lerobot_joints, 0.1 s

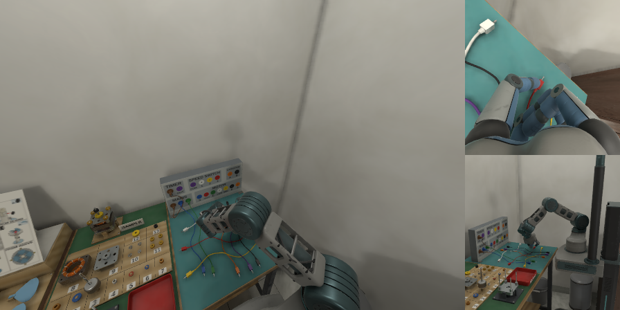R joints 87 -121 53 90 60 50 173, 436 -171 37, -4 -70 -71, -100 5 0, 18, tips 0 -20 159, -23 0 94, 0 18 158, 17 0 122. Torso joints 586. Base. Camera 23 126 760, 78 -35 -51, -41 -91 0
{"j1.pos": 86.6, "j2.pos": -120.7, "j3.pos": 53.5, "j4.pos": 89.8, "j5.pos": 60.1, "j6.pos": 50.0, "j7.pos": 173.5, "grip.pos": 11, "thumb_x.pos": 0.0, "thumb_y.pos": -19.8, "thumb_z.pos": 158.6, "index_x.pos": -22.8, "index_y.pos": 0.0, "index_z.pos": 93.8, "middle_x.pos": 0.0, "middle_y.pos": 17.6, "middle_z.pos": 157.7, "ring_x.pos": 17.2, "ring_y.pos": 0.0, "ring_z.pos": 122.1, "t1.pos": 586.0, "forward.pos": 0.0, "left.pos": 0.0, "turn_left.pos": 0.0}

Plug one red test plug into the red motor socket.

{"j1.pos": 88.8, "j2.pos": -121.8, "j3.pos": 57.3, "j4.pos": 87.1, "j5.pos": 59.8, "j6.pos": 48.7, "j7.pos": 173.7, "grip.pos": 11, "thumb_x.pos": 0.0, "thumb_y.pos": -19.7, "thumb_z.pos": 158.6, "index_x.pos": -23.7, "index_y.pos": 0.0, "index_z.pos": 98.5, "middle_x.pos": 0.0, "middle_y.pos": 17.5, "middle_z.pos": 157.7, "ring_x.pos": 24.2, "ring_y.pos": 0.0, "ring_z.pos": 108.2, "t1.pos": 586.1, "forward.pos": 0.0, "left.pos": 0.0, "turn_left.pos": 0.0}
